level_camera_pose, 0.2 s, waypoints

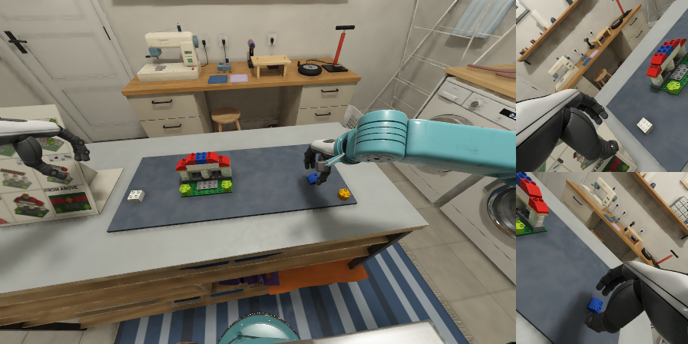R 161 359 331, -1 100 1, -17 -1 99, 45, tips 15 17 124, 24 77 125, 6 77 125. L -427 275 278, 0 100 0, -5 0 -100, 42, tips 15 -19 124, 24 -75 125, 6 -75 125. Base. Head -7 47. Camera 1317, 0 73 68, 100 0 0
R540590333499600501483499599045t500500500i500500500m500500500 L393569320500600500495500400042t500500500i500500500m500500500 B500500500 E500500

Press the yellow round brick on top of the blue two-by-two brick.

R553594330500600501482499598046 Lm500499500 E501500
